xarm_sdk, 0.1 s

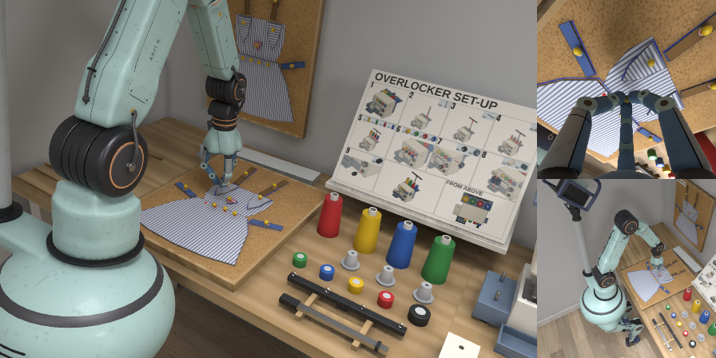R 363 17 54, -1 0 -100, 42 -91 0, 5, tips 0 -10 146, 10 5 146, -9 5 146. Base. Camera -525 -574 668, 78 40 -49, 50 -86 9
arm.set_servo_cartesian([362.9, 16.7, 53.7, -179.9, 0.4, 24.7])
arm.set_gripper_position(33)
arm.move_thumb(0.0, -10.5, 146.1)
arm.move_index(9.9, 5.5, 146.1)
arm.move_middle(-9.1, 5.0, 146.2)
base.move(0.0, 0.0, 0.0)

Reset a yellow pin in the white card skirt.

arm.set_servo_cartesian([376.4, 10.0, 57.7, -179.9, 0.4, 34.2])
arm.set_gripper_position(0)
arm.move_thumb(0.0, -3.8, 142.7)
arm.move_index(1.8, 0.6, 141.3)
arm.move_middle(0.1, -0.4, 140.8)
base.move(0.1, 0.0, 0.0)
